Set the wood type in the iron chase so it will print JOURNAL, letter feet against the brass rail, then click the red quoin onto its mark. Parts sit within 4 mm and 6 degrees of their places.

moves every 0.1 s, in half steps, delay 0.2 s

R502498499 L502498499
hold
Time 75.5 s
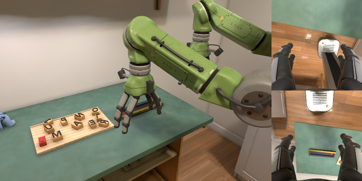C526 R560573433500600500426500432126t518426647i518574647m482574647r482426647e627535405 L503584379500600500574500568126t518574647i518426647m482426647r482574647e563543336

Re500498500 Le497512503
hold
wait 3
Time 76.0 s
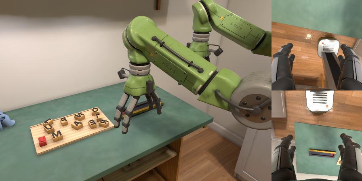C526 R560573433500600500427500432126t518426647i518574647m482574647r482426647e627535405 L503584379500600500574500568126t518574647i518426647m482426647r482574647e562544336

B501500499
B508502496
B520505490
B532508484
B541511479
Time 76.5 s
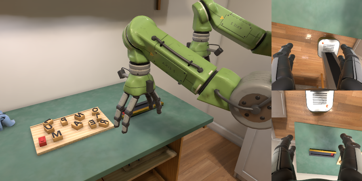C526 R560572434500600500426500433126t518426647i518574647m482574647r482426647e627535406 L503583379500600500574500567126t518574647i518426647m482426647r482574647e561544337

B548512475
B552513473
B552513473
B549512474
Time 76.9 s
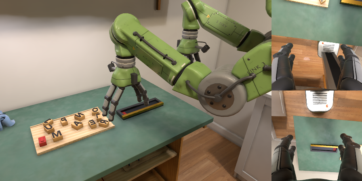C526 R549573449500600500422500438126t518426647i518574647m482574647r482426647e612535418 L488584399500600500578500562126t518574647i518426647m482426647r482574647e541544354

B542510478
R510498495 L510496495 B533508483
B521505488
B510502494
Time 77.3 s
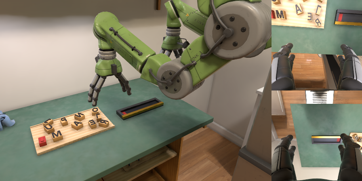C526 R538573466500600500417500444126t518426647i518574647m482574647r482426647e601535428 L474584420500600500583500556126t518574647i518426647m482426647r482574647e526544369

hold
hold
hold
hold
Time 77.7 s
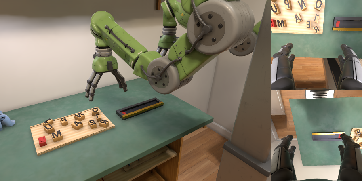C526 R537573469500600500417500445126t518426647i518574647m482574647r482426647e600535430 L472584424500600500584500555126t518574647i518426647m482426647r482574647e524544371

hold
hold
hold
hold
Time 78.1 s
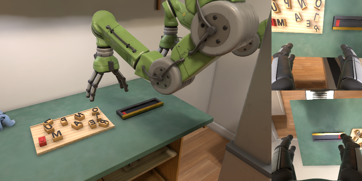C526 R537573468500600500417500445126t518426647i518574647m482574647r482426647e599535430 L472584424500600500584500555126t518574647i518426647m482426647r482574647e524544372

hold
R500498500 L498498499498498499500t500498500i500502500m500502500r500498500
R492500506 L489502504495498496500t500492500i500508500m500508500r500492500
R484500513e492502506 L476504506494496495500t500488500i500512500m500512500r500488500e476482522
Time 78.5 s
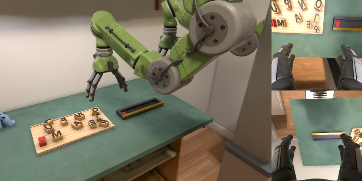C526 R537573469500600500417500445126t518426647i518574647m482574647r482426647e599535430 L472584424500600500584500555126t518574647i518426647m482426647r482574647e524544372

R479500519500502500500 L464506509493494496500t500489500i500511500m500511500r500489500
R479498535500506500500 L453508510496490499500t500491500i500511500m500511500r500489500
R486500551500510500500 L444510511499488502500t500494500i500511500m500511500r500489500
R499498567500516500500 L434510510502486507500t500496500i500511500m500511500r500489500
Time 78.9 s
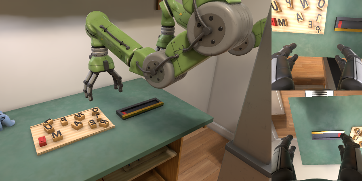C526 R534573472500600500416500446126t518426647i518574647m482574647r482426647e594535433 L466585425504600495581500558107t518561647i518439647m482439647r482562647e517541378

R514498580502522501500 L427512512505484512500t500495500i500511500m500511500r500489500
R535498592502528501500 L423512514508484515500t500493500i500511500m500511500r500489500
R551498598502532501500 L423512514510484513500t500492500i500511500m500511500r500489500
R568498593502532501500 L424514513510484513500t500492500i500512500m500512500r500488500
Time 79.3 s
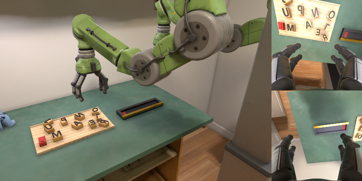C526 R533573485500600499411500455126t518426647i518574647m482574647r482426647e590534439 L453588427501600496575502566090t518556647i518450647m482450647r482550647e511543382

R583498585503532500500 L424514513508484515500t500492500i500512500m500512500r500488500
R593498573501534498500 L424514513510484513500t500491500i500505500m500505500r500495500
R601498563501534498500 L423514511510482513500t500491500i500505500m500505500r500495500
R606498554501534498500 L422514513510482513500t500490500i500503500m500503500r500497500
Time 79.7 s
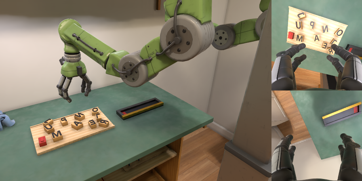C526 R549573508500600500402500481126t518426647i518574647m482574647r482426647e592534448 L434591431491600502565504576064t518545647i518465647m482465647r482535647e500546387

R610500550501534498500 L422512513510484513500t500498499i500506499m500506499r500494499
R610500543501532498500 L423510511511484515500t500490498i500517496m500517496r500483496
R613498537501532498500 L424510510511484515500t500496500i500501500m500501500r500499500
R610498527501532498500 L431510510513486516500t500492499i500507499m500507499r500493499
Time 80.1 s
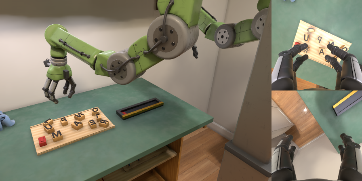C526 R569573518500600499400500503126t518426647i518574647m482574647r482426647e597534451 L418594434484599506556504583051t518536647i518468647m482468647r482532647e493545390

R604498519501530498500 L440506507514488517500t500500501i500492502m500492502r500508502
R589500512501524498500 L452504504513490519500
R570500506501518498500 L465502505513492519500
R547500503500514497500 L477502502512494517500t500501500
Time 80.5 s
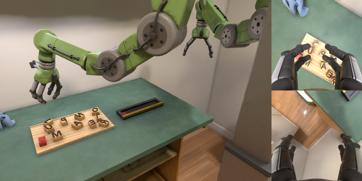C526 R594573526499600500404499529126t518426647i518574647m482574647r482426647e605535453 L401597436472595513546502589040t518530646i518474646m482474646r482526646e486544391

R528500500498508499500 L487500500510498513500
R514498499500504500500
R504498498
hold
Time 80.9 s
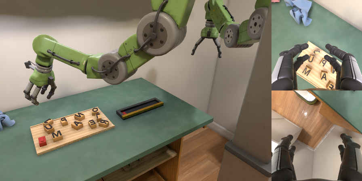C526 R603573526500600500407500536126t518426647i518574647m482574647r482426647e607535454 L396597437463591518543500590046t518531647i518469647m482469647r482531647e488545390

hold
hold
hold
hold
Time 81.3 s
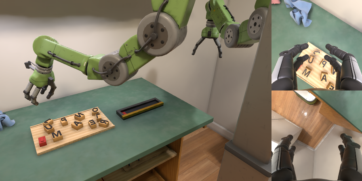C526 R603573527500600500407500537126t518426647i518574647m482574647r482426647e607535453 L396597437462591518543500590046t518531646i518469647m482469647r482531647e488546390

R503498497 L503498497
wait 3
R501502498 L501502498
R501514498e499516502 L501514498e499516502
R501532498e499532502 L501530498e499534502
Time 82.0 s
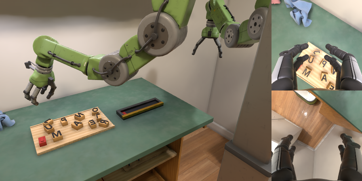C526 R603573526500600500407500537126t518426647i518574647m482574647r482426647e607535453 L396597437462591518543500590046t518531646i518469647m482469647r482531647e488546389

R501546498e499546502 L501544498e499544502
R501552498e499552502 L500550500e499544502
R501550498e499550502 L501550498e502544501
R501544498e499544502 L503544500e502544501
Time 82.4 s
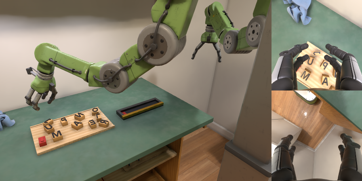C526 R603582526500600500407500537126t518426647i518574647m482574647r482426647e607544453 L396607437462591518543500590046t518531646i518469647m482469647r482531647e488554390

R501542498e499542502 L503540497e499544502
R501534498e500538503 L503534497e499542502
R501520498e499526504 L501520498e499532502
hold
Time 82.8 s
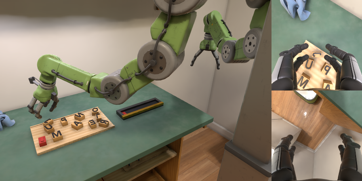C526 R603592526500600500407500537126t518426647i518574647m482574647r482426647e607553453 L396616437462591518543500590046t518531646i518469647m482469647r482531647e488564389

hold
hold
hold
hold
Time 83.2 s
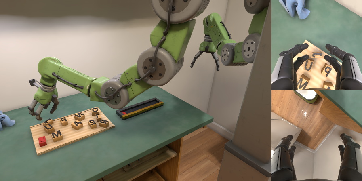C526 R603592526500600500407500537126t518426647i518574647m482574647r482426647e607554453 L396616437462591518543500590046t518531646i518469647m482469647r482531647e488566390

L503508500500498500500
L503518500
L503530500
L503536500
L501532498
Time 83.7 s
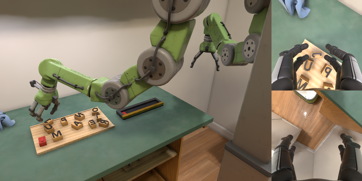C526 R603592526500600500407500537126t518426647i518574647m482574647r482426647e607554453 L396619437462591518542500591046t518531646i518469647m482469647r482531647e488566390

L501522498
L501510498
hold
L501498498499500502500
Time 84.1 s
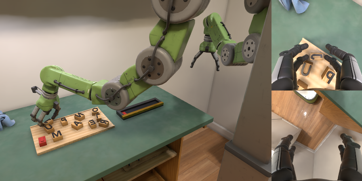C526 R603592526500600500407500537126t518426647i518574647m482574647r482426647e607554453 L396626437462591518542500591046t518531646i518469647m482469647r482531647e489567390

L501498498
hold
Lt500498500i500503500m500503500r500497500
Lt500495500i500505500m500505500r500495500
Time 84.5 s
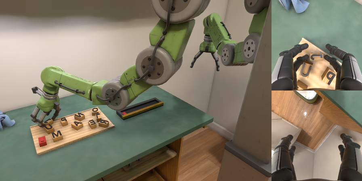C526 R603592526500600500407500537126t518426647i518574647m482574647r482426647e607554453 L396626437461591517542501591046t518531646i518469647m482469647r482531647e489567390

Li500505500m500505500r500495500
Lt500495500i500505500m500505500r500495500
Lt500498500i500504499m500504499r500496499
Lt500492498i500513496m500514496r500486496
L501496498t500487495i500521492m500523492r500477492
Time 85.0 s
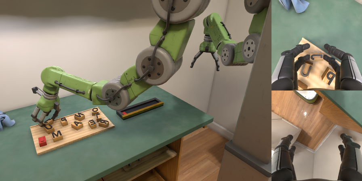C526 R603592526500600500407500537126t518426647i518574647m482574647r482426647e607554453 L396626437461591517542501591036t518526646i518474647m482473647r482527647e489567390

L501486498i500518493
L501474498t500505502i500491503m500502500r500498500
L506460499
L513450503501498498500t500509504i500484506
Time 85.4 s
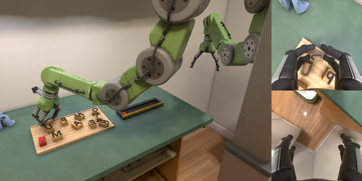C526 R603592526500600500407500537126t518426647i518574647m482574647r482426647e607554453 L396624437461591517542501591004t518514642i518493640m482475646r482525646e489567390

L526454509501494498500
L541466516500490497500m500504500r500496500
L560482524498486496500
L577492530498482496500m500505499r500495499
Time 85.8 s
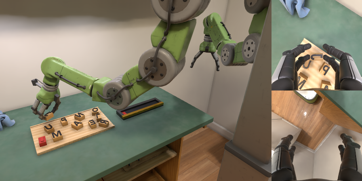C526 R603592526500600500407500537126t518426647i518574647m482574647r482426647e607554453 L400615439461591517540500592031t518524647i518476647m482473647r482527647e492567390

L597500537498478496500r500494499
L613500542500474497500m500506499
L622500547500472497500m500506499
L626500548499470494500m500507498r500493498
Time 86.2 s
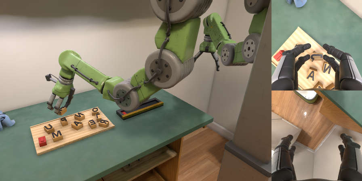C526 R603592526500600500407500537126t518426647i518574647m482574647r482426647e607554453 L415613445462592511528500596032t518524647i518476647m482474647r482526647e499569391

L628500549499470494500
L628500549498470496500r500492498
L628500549498470499500m500508498r500492498
L630500551498470499500
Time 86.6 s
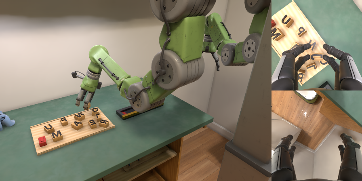C526 R603592526500600500407500537126t518426647i518574647m482574647r482426647e607554453 L445614456462593502504500600032t518524647i518476647m482474647r482526647e512571393

L631500549498470499500
L629500548498470499500m500509498r500491498
L629500548498470499500r500491497
L631500549500470500500r500490497
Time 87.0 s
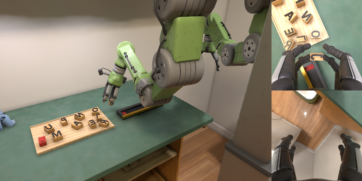C526 R603592527500600500407500537126t518426647i518574647m482574647r482426647e607554453 L469613465462592494485500599032t518524647i518476647m482474647r482526647e517570397

L628500549499470502500m500510497
L625502547499470502500
L613506542500474500500m500511497r500490497
L600510536500478500500
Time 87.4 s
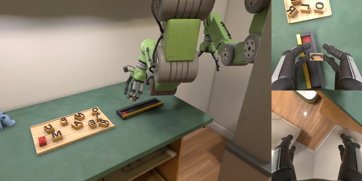C526 R603592527500600500407500537126t518426647i518574647m482574647r482426647e607554453 L500614477463592483461501592032t518524647i518476647m482474647r482526647e526564413

L581512528500482500500m500511497r500489497
L561514520502486501500
L539512512502492501500m500512497
L523508506500496500500r500488497
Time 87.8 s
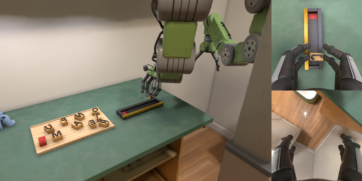C526 R603593527500600500407500537126t518426647i518574647m482574647r482426647e607554453 L518616484465591477448501585032t518524647i518476647m482474647r482526647e532559422

L510504503501498498500
L503500500m500513497
Lr500487497
Lm500513496
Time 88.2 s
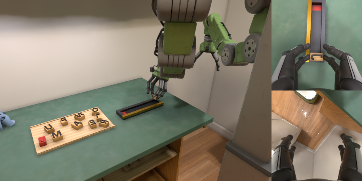C526 R603593527500600500407500537126t518426647i518574647m482574647r482426647e607554453 L525618487465590476444500583032t518524647i518476647m482474647r482526647e535557426

hold
Lm500514496r500486496
L500498497
hold
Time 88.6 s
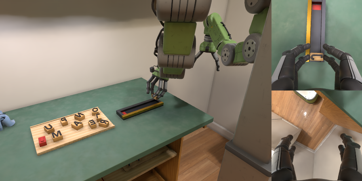C526 R603593527500600500407500537126t518426647i518574647m482574647r482426647e607554453 L525618487465591476444500583032t518524647i518476647m482475647r482526647e535557425

Lm500514496r500485496
hold
hold
Lm500515496r500484495
L498498496
hold
Lr500484495
Lm500516495r500483495
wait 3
Lm500517495
L498498499r500482495
hold
hold
